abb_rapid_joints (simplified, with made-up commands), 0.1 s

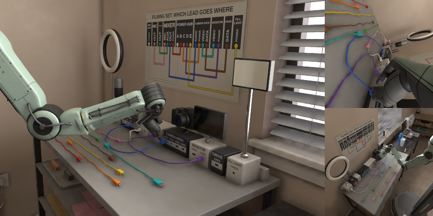R joints 20 26 85 53 -96 -112, 687 -29 865, 54 14 -83, -10 99 10, 7, tips 19 38 149, 21 75 150, 8 53 81, -14 51 74. Torso joints 604. Base. Camera 209 -1006 1217, 44 87 -22, 89 -45 3
MoveAbsJ [19.6,25.7,84.9,52.9,-96.2,-112.3], v10, fine, tool0;
g_MoveTo 7.3;
Set_thumb [19.4,37.7,148.5];
Set_index [21.2,75.2,150.2];
Set_middle [8.2,52.9,81.0];
Set_ring [-14.2,50.7,73.6];
Set_torso [604.2];
Set_base [0.0,0.0,0.0];

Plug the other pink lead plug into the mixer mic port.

MoveAbsJ [18.0,21.6,91.9,50.9,-93.2,-106.5], v300, fine, tool0;
g_MoveTo 6.3;
Set_thumb [19.7,38.5,148.4];
Set_index [21.1,73.9,150.1];
Set_middle [8.2,52.9,85.7];
Set_ring [-13.1,48.6,78.6];
Set_base [0.1,0.0,0.0];
